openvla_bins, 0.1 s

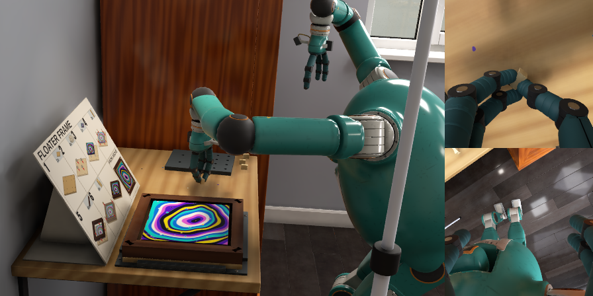R 293 -216 1839, -5 93 37, 49 -30 82, 113, tips 0 -65 145, 12 64 147, -12 65 146. L -67 84 1685, -6 93 37, -45 31 -84, 0, tips 0 6 145, 12 -10 147, -12 -2 145. Base. Camera 736, 5 -93 -36

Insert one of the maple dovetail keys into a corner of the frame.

128 128 128 128 128 128 227 128 128 128 128 128 128 128 128 128 124 119 113 129 126 129 0 128 128 128 128 128 128 128 128 128 128 128 128
